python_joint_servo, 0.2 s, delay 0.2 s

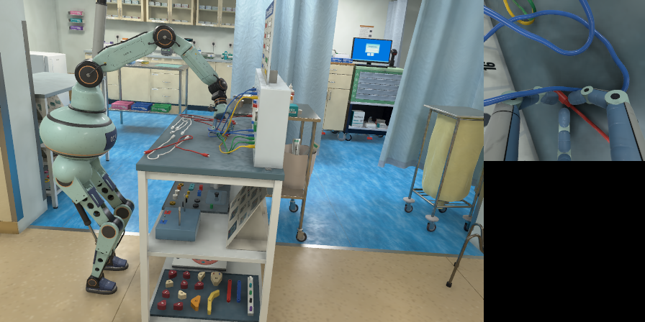R joints -15 48 81 -51 49 -64, 611 24 869, 24 -51 -82, -35 74 -57, 20, tips 0 -18 133, 15 6 132, -16 9 132. Torso joints 274. Base. Camera 658 -1708 1336, 2 94 -33, 100 0 7
arm.servo_j([-0.260, 0.837, 1.410, -0.889, 0.859, -1.122])
arm.gripper.move(0.020)
arm.move_thumb(0.000, -0.018, 0.133)
arm.move_index(0.015, 0.006, 0.132)
arm.move_middle(-0.016, 0.009, 0.132)
torso.move(0.274)
base.move(0.000, 0.000, 0.000)

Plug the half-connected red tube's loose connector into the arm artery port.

arm.servo_j([-0.259, 0.835, 1.428, -0.907, 0.844, -1.099])
arm.gripper.move(0.005)
arm.move_thumb(0.000, -0.010, 0.133)
arm.move_index(0.008, 0.005, 0.133)
arm.move_middle(-0.009, 0.005, 0.133)
